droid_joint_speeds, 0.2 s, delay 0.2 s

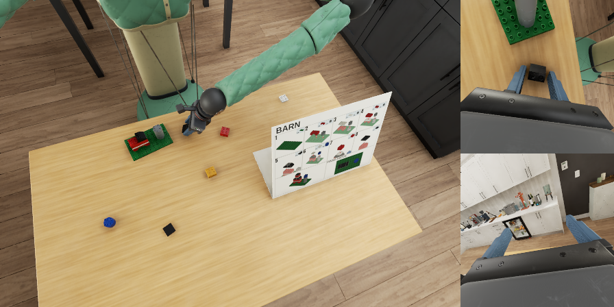R joints 55 57 -9 131 47 -76 -136, 688 -381 678, 99 15 -7, 14 -98 -14, 110. L joints 90 33 -119 118 -85 40 -41, 552 -29 19, -22 -44 -87, -90 44 0, 44. Torso joints 677. Camera 1038 -111 857, -35 21 -91, 39 92 6

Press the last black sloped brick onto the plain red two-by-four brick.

[0.00, 0.00, 0.00, 0.00, 0.00, 0.00, 0.00, 0.00, 0.02, 0.00, 0.01, 0.01, 0.01, 0.01, 0.01, 0.83, 0.001]
